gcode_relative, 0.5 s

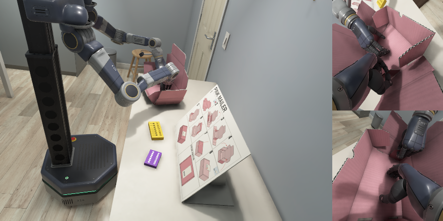R 516 -58 17, 0 -1 -100, 20 98 -1, 70, tips 14 7 124, 22 94 125, 5 90 124, -12 94 122, -27 94 108. L 535 84 40, 26 14 -96, -10 99 12, 0, tips 18 -36 105, 20 -51 105, 6 -45 62, -11 -43 56, -22 -41 51. Base. Camera 178 -1123 660, 28 78 -56, 96 -24 15

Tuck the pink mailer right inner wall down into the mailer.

T1 G91 G1 X0.0 Y0.0 Z0.0 A0.0 B0.0 C0.0 S75.7
T2 G91 G1 X-0.5 Y-0.2 Z-1.6
T2 M100 (index) -0.8 -0.4 1.9
